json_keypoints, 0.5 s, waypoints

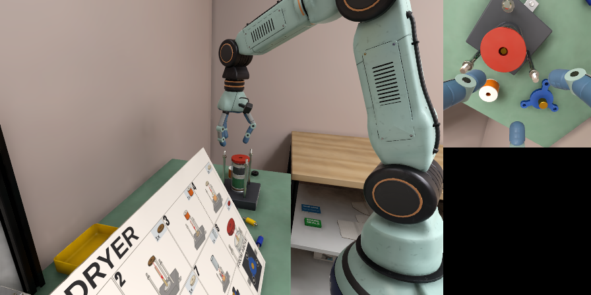R 371 -203 198, 1 0 -100, 99 16 1, 70, tips 0 -43 146, 38 22 147, -37 22 147. Base. Camera 203 543 448, 24 -91 -35, -96 -27 3
{"arm": {"points": [369.6, -202.2, 318.4, 326.3, -210.2, 198.0, 415.4, -195.4, 198.9], "thumb": [0.0, -42.9, 146.4], "index": [37.6, 21.7, 146.8], "middle": [-37.4, 21.7, 147.0]}, "base": [0.0, 0.0, 0.000]}

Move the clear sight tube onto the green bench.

{"arm": {"points": [336.2, -186.4, 263.5, 291.2, -187.8, 143.5, 381.5, -185.7, 143.6], "thumb": [0.0, -42.5, 147.1], "index": [37.7, 21.7, 146.7], "middle": [-36.7, 21.2, 147.1]}, "base": [0.1, 0.3, 0.000]}
